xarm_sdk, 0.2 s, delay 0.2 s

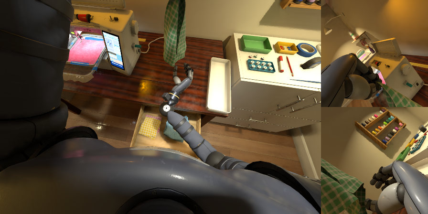R 531 -12 389, 93 32 16, 27 -93 24, 30, tips 15 24 125, 21 69 125, 4 70 125, -13 70 122, -28 72 109. L 568 48 648, 22 43 -88, -40 -78 -48, 0, tips 16 -44 124, 22 -52 126, 4 -44 124, -13 -47 122, -27 -49 109. Base. Camera 110 11 802, 41 8 -91, 19 -98 0
right.set_servo_cartesian([530.7, -11.7, 389.0, 55.4, -73.3, 142.1])
right.set_gripper_position(268)
right.move_thumb(15.0, 24.1, 124.8)
right.move_index(20.8, 69.0, 125.2)
right.move_middle(4.3, 69.8, 125.4)
right.move_ring(-12.9, 69.5, 121.9)
right.move_little(-27.9, 71.6, 108.9)
left.set_servo_cartesian([568.0, 48.1, 648.2, -151.2, -0.1, -27.0])
left.set_gripper_position(0)
left.move_thumb(15.7, -43.5, 124.2)
left.move_index(21.9, -52.3, 126.2)
left.move_middle(4.2, -44.1, 123.7)
left.move_ring(-12.9, -46.7, 121.7)
left.move_little(-27.1, -49.0, 109.1)
base.move(0.0, 0.0, 0.0)

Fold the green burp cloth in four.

right.set_servo_cartesian([534.1, -10.2, 394.7, 63.9, -64.5, 129.8])
right.set_gripper_position(267)
right.move_thumb(15.1, 24.6, 124.8)
right.move_index(20.8, 68.5, 125.1)
right.move_ring(-12.8, 69.0, 121.9)
right.move_little(-27.8, 71.3, 108.9)
left.set_servo_cartesian([567.9, 48.2, 648.3, -151.2, -0.1, -27.0])
left.move_thumb(20.6, -79.6, 103.3)
left.move_index(18.6, -27.6, 113.7)
left.move_middle(5.5, -36.4, 119.0)
left.move_little(-27.0, -49.0, 109.1)
base.move(0.2, 0.0, 0.0)
